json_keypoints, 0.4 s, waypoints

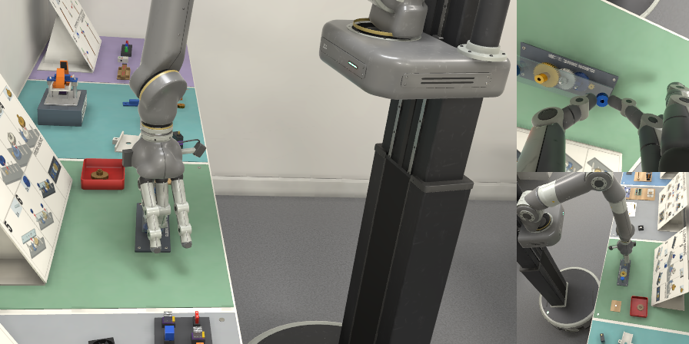R 507 -3 833, 0 0 -100, -11 99 0, 17, tips 0 -22 175, 30 108 170, 0 18 177, -30 107 170. Camera 749 1143 1502, -33 -84 -43, -94 33 10
{"arm": {"points": [507.3, -2.8, 952.8, 509.1, -20.9, 832.8, 505.1, 15.5, 832.8], "thumb": [0.0, -22.1, 175.3], "index": [30.3, 108.0, 170.3], "middle": [0.0, 17.8, 176.8], "ring": [-30.3, 107.3, 169.7]}}

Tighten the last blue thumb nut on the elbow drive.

{"arm": {"points": [508.4, -3.1, 953.1, 501.0, -10.7, 833.1, 515.5, 5.2, 833.1], "thumb": [0.0, -10.9, 171.5], "index": [30.3, 108.0, 169.3], "middle": [0.0, 3.7, 171.6], "ring": [-30.3, 97.0, 175.2]}}
